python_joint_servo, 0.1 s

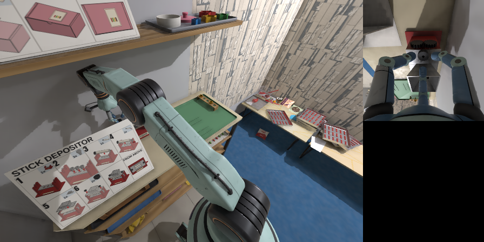R joints -6 49 47 -5 79 47, 648 48 1021, -2 -8 -100, 77 -64 4, 35, tips 0 -27 147, 23 14 147, -21 10 145. Torso joints 290. Base. Camera 29 155 1542, 50 -48 -73, -69 -72 0
arm.servo_j([-0.104, 0.861, 0.818, -0.090, 1.370, 0.813])
arm.gripper.move(0.035)
arm.move_thumb(0.000, -0.027, 0.147)
arm.move_index(0.023, 0.014, 0.147)
arm.move_middle(-0.021, 0.010, 0.145)
torso.move(0.290)
base.move(0.000, 0.000, 0.000)

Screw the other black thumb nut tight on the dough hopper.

arm.servo_j([-0.113, 0.871, 0.807, -0.120, 1.378, 0.390])
arm.gripper.move(0.037)
arm.move_thumb(0.000, -0.026, 0.147)
arm.move_index(0.023, 0.013, 0.146)
arm.move_middle(-0.022, 0.015, 0.146)
